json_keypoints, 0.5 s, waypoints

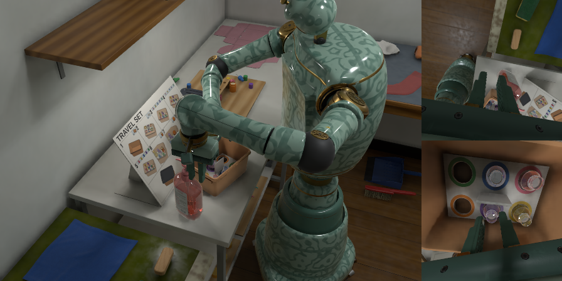R 408 -17 858, 0 0 -100, 48 88 0, 25. L 497 342 1116, -1 0 -100, 86 -52 -1, 18. Base. Camera 559 1159 1898, -10 -77 -63, -99 14 -2
{"right": {"points": [408.2, -17.9, 977.6, 397.2, -37.1, 857.5, 418.8, 2.1, 857.6]}, "left": {"points": [498.1, 341.4, 1235.8, 512.9, 331.9, 1115.5, 480.2, 351.7, 1116.0]}, "base": [0.0, 0.0, 0.000]}

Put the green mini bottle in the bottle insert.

{"right": {"points": [401.2, -59.4, 1033.3, 389.8, -78.6, 913.3, 411.6, -39.5, 913.3]}, "left": {"points": [497.9, 341.2, 1236.0, 512.7, 331.7, 1115.8, 480.0, 351.5, 1116.2]}, "base": [0.2, -0.2, 0.000]}
